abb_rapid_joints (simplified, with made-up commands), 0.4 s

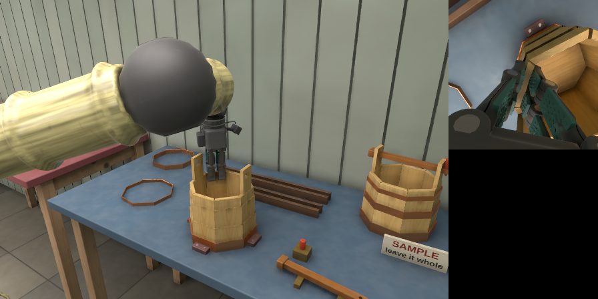R joints 114 42 62 102 105 75 79, 753 -189 145, 0 0 -100, -42 -91 0, 8. Torso joints 592. Camera 274 -903 563, 54 75 -37, 80 -59 -3
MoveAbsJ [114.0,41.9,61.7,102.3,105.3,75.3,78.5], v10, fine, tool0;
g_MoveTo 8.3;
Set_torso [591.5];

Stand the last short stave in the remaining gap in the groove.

MoveAbsJ [114.0,42.1,61.5,102.5,105.0,75.0,78.7], v10, fine, tool0;
g_MoveTo 0.4;
